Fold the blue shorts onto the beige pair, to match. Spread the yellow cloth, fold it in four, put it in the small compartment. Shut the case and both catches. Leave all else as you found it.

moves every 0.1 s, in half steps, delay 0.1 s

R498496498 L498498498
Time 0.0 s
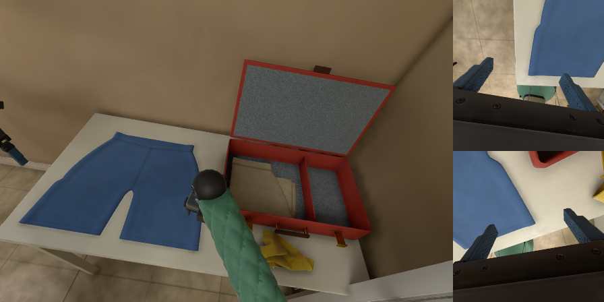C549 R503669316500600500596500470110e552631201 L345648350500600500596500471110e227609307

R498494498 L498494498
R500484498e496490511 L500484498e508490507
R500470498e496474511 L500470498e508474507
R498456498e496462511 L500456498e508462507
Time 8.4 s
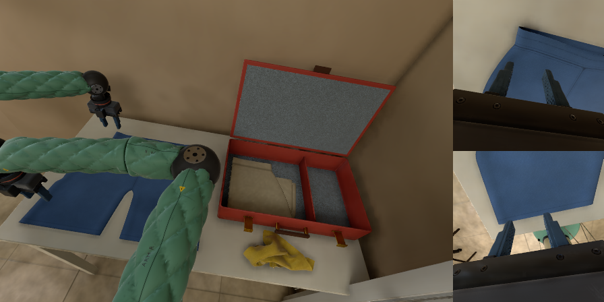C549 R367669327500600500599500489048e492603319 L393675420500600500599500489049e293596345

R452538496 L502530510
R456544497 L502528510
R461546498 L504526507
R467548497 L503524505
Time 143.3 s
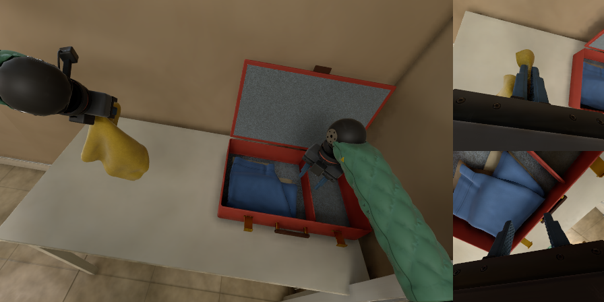C549 R586638341499600500568500427050e597596215 L436595357508575566599500488006e306552339

R466494505498506509500 L494496499500510500500
R462494504498508511500 L492496500500512500500
R458494505499508513500 L492496500500514500500
R454494506499508513500 L492496500500516498500
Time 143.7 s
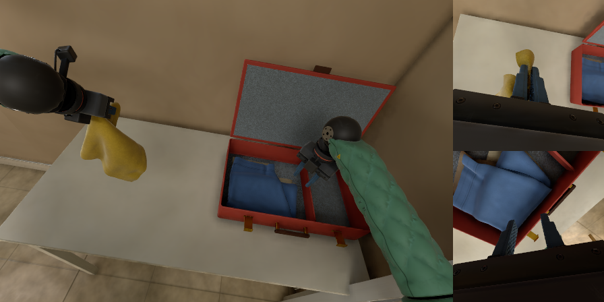C549 R580638342493600499565504424040e596596217 L435595358512575565598501481006e303554339

R449494509499510515500 L492498500500518498500
R445494510498510517500 L490498500500520500500
R442492509498512517500 L490498500500520500500e479518496
R441492509498512517500 L490496500500520500500e474516495
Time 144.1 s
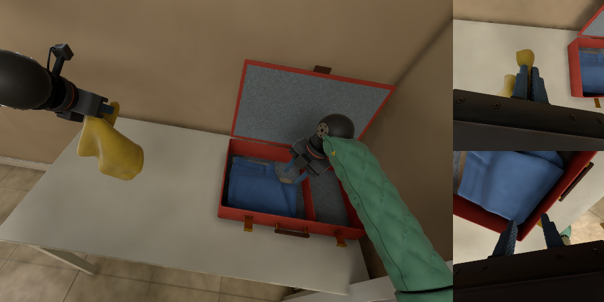C549 R570637344482598498559509419040e596597219 L434595358521575563595500469006e297557338

R437492510498512519500 L490496500500522500500
R433492511498512521500 L490496500500522500500
R431494513498514521500 L488498503500524498500
R429494514498514521500e492506528 L488498501500524498500
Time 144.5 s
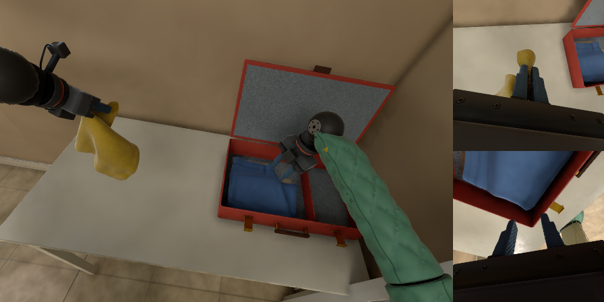C549 R555636347468595499548516414040e595599223 L432595359531575559589500454006e288561335

R427492514497514523500 L488498501500524500500
R427490512497514523500 L489496498500526500500
R427492512497516523500 L490496500500526500500e470520492
R425492514499516523500 L488496501500526500500
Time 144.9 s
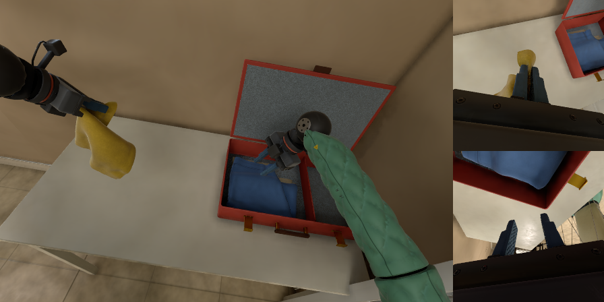C549 R541635350453588501536520409040e594601226 L430595359541575552579500438006e281566333

R423492515499514523500 L487496499500526500500
R421492515497514523500 L487498499500528498500
R419494516497516525500 L488496501500528498500
R421492515495514526500e490518531 L488498501500526500500
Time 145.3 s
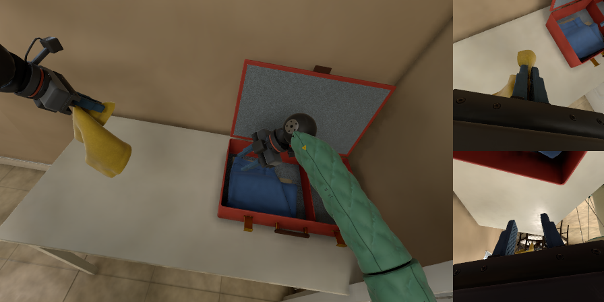C549 R527635353441581505524523406040e593603229 L428595359549575545567500426005e276569331

R425494512493508524500e488514538 L487496499502526500500
R425492512493506522500 L487496499500526500500
R423492513493506522500 L487498499500528500500
R425490512493508524500 L490496500500528498500
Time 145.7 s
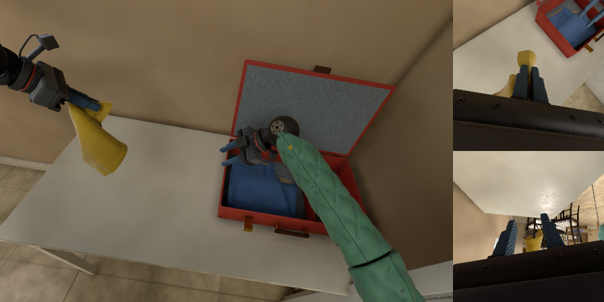C549 R511634356429570506513522403040e592606233 L426595360557575535552500415005e271574329

R427494512491508524500 L490496500500526498500e489518498
R427494512491506523500 L490496500500526500500
R429492514493506522500 L487498499500524500500
R429494514493506522500 L490498500500524500500
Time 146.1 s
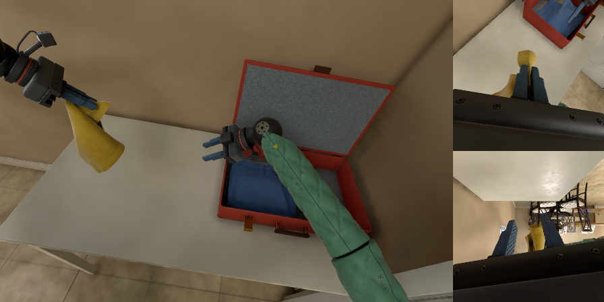C549 R494633360418556506504516401040e588612241 L424595360563574522533500406005e267579327

R435494512494506520500e482526537 L490496500500524500500
R435492510494506520500e483524533 L492496500500524500500
R441492509494506520500e481524535 L492498500500522500500
R445492510494506518500e481530533 L491496498500520500500
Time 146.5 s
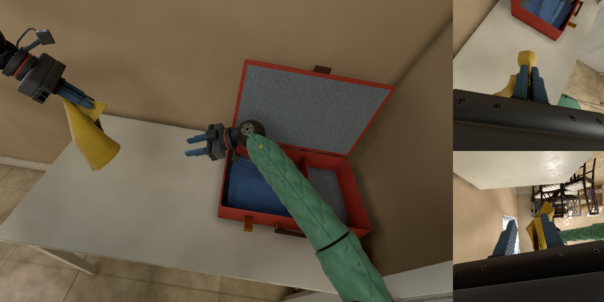C549 R482632362411546507498512401040e586615245 L422595361566574512519500402005e266581327

R445494510494506518500e479532535 L491498498500520500500
R449492509494504518500 L494494499500520500500
R453496508495504515500 L494496499500518500500
R455496508495504515500 L494496499500516500500
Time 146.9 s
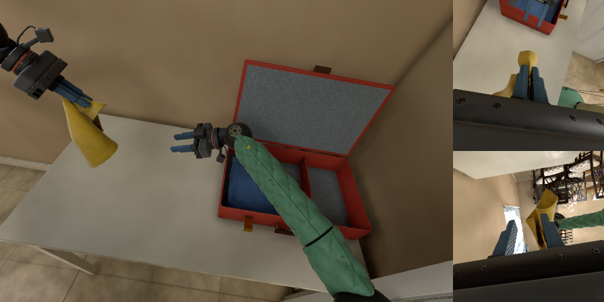C549 R470631365406534508494506400040e583620249 L420595361567574503505500400005e266584327

R461494507497504513500 L494498499500516500500
R464496504496504511500 L496496499500514500500
R468494503496504511500 L497496497500512500500e510506510
R474496504498502509500 L497498497500510500500
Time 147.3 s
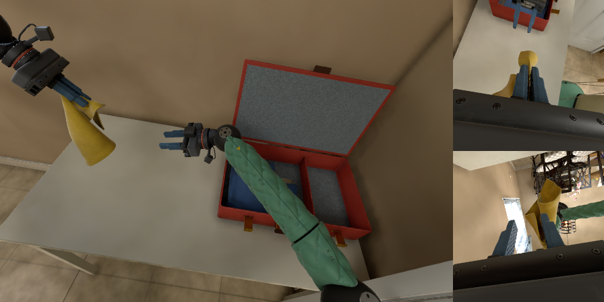C549 R462631367404526510490502400040e581625253 L419594361567574495494500400005e266586328

R478496503497502507500 L498498498500508500500
R488496501499502504500 L500498498500506500500
hold
hold
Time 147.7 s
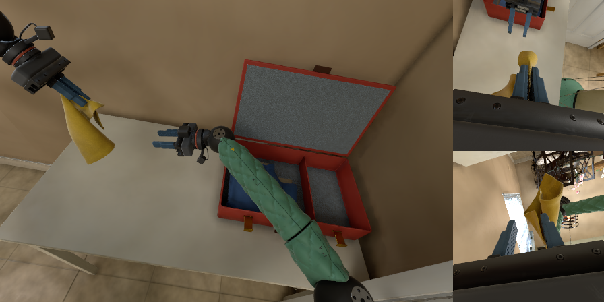C549 R457631368403521511489500401040e579627255 L419595362567574491488499401005e266587328

hold
hold
L502496498
R501498496 L505496495
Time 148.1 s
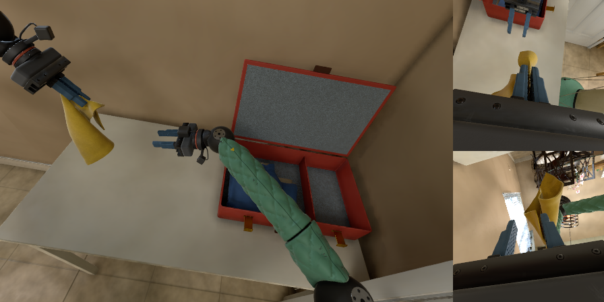C549 R457631368403521511489500401040e579627255 L419594362567574491488499401005e266587328

R503498495 L507496494
hold
R502496498
hold
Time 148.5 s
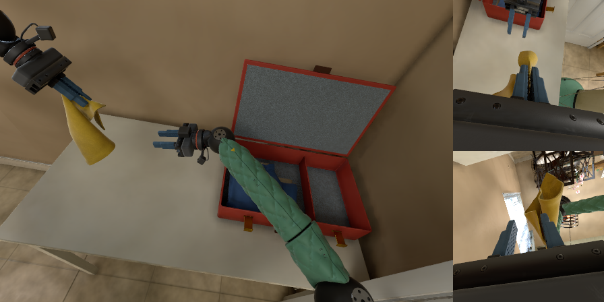C549 R457631368403521511489500401040e579627255 L419594361567574491488499401005e267587329

hold
hold
hold
hold
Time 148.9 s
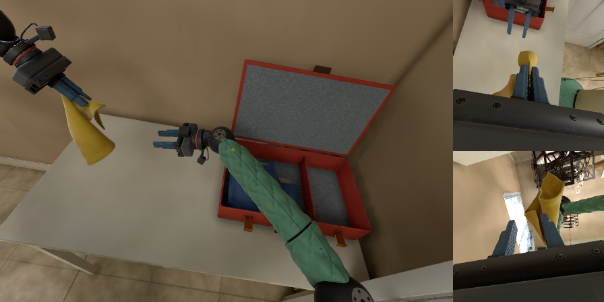C549 R457631368403521511489500401040e579627255 L419594361567574491488499401005e267587329

hold
hold
hold
hold
